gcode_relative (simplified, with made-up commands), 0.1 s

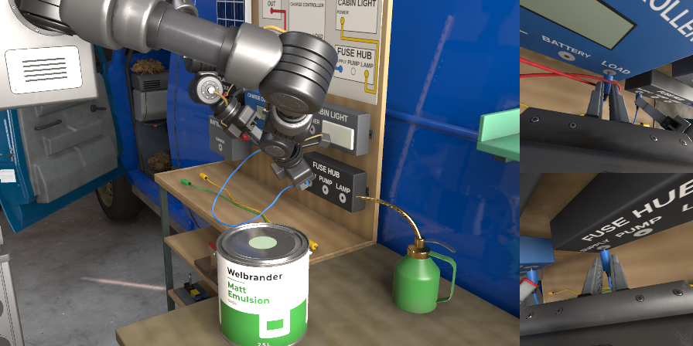R 578 -169 944, 56 41 -72, 0 -87 -49, 13. L 566 -36 1005, 67 -22 -70, 1 -95 31, 11. Base. Camera -138 -1157 1387, 49 81 -33, 85 -52 -1

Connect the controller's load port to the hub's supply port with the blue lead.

T1 G91 G1 X6.4 Y-0.7 Z0.1 A0.0 B0.0 C0.0 S0.2
T2 G91 G1 X2.6 Y1.0 Z1.7 A-0.1 B0.0 C0.1 S0.0
M100 (base) -0.3 0.0 0.0
